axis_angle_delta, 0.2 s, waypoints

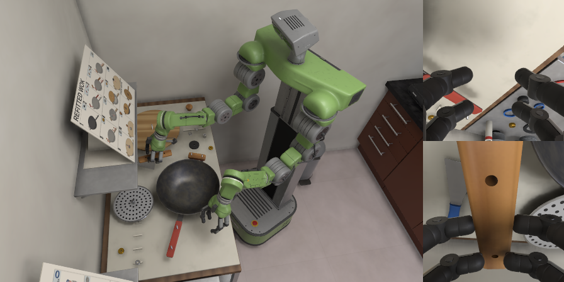R 624 -233 157, 37 -12 -92, 30 95 0, 28, tips 18 -21 131, 18 22 130, -18 16 128, -18 -16 128. L 578 207 157, 39 4 -92, -11 99 0, 39, tips 18 27 147, 18 -28 147, -18 -27 146, -18 27 147. Base. Camera 892 604 1327, -38 -50 -78, -82 58 2

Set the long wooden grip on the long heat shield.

right position: 0.1 0.1 0.0; rotation: -0.85 0.46 -0.23 0.2; gripper: 1.3; thumb: 0.0 0.5 -0.2; index: 0.0 -0.7 -0.3; middle: 0.0 0.0 0.0; ring: 0.0 0.0 0.0
left position: 0.1 0.1 -0.1; rotation: -0.27 0.38 -0.89 0.1; gripper: 3.9; index: 0.0 -0.1 0.0; middle: 0.0 0.0 0.0; ring: 0.0 -0.1 0.0
base: 2.3 5.0 0.0
